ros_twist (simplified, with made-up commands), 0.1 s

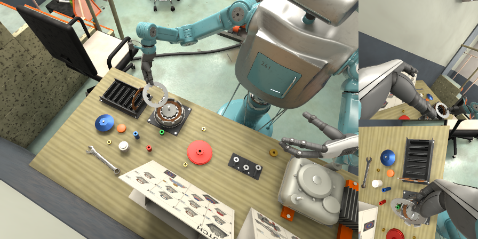R 492 -417 192, 48 75 -45, -4 -49 -87, 0, tips 15 42 124, 24 52 125, 6 52 125. L 481 153 464, -8 -96 -26, -99 10 -7, 96, tips 15 12 123, 21 -106 124, 4 -106 125. Base. Camera 855 53 977, -34 -28 -90, -63 78 -1

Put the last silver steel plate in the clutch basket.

right_twist: {linear: {x: -0.043, y: 0.115, z: -0.170}, angular: {x: 0.66, y: 0.17, z: -0.08}}
right_gripper: {position: 0.000}
right_thumb: {thumb_x: 0.000, thumb_y: 0.000, thumb_z: 0.000}
right_index: {index_x: 0.000, index_y: 0.000, index_z: 0.000}
right_middle: {middle_x: 0.000, middle_y: 0.000, middle_z: 0.000}
left_twist: {linear: {x: 0.000, y: 0.000, z: 0.000}, angular: {x: 0.00, y: 0.00, z: 0.00}}
left_gripper: {position: 0.096}
left_thumb: {thumb_x: 0.000, thumb_y: 0.000, thumb_z: 0.000}
left_index: {index_x: 0.000, index_y: 0.000, index_z: 0.000}
left_middle: {middle_x: 0.000, middle_y: 0.000, middle_z: 0.000}
cmd_vel: {linear: {x: 0.000, y: 0.000}, angular: {z: 0.00}}
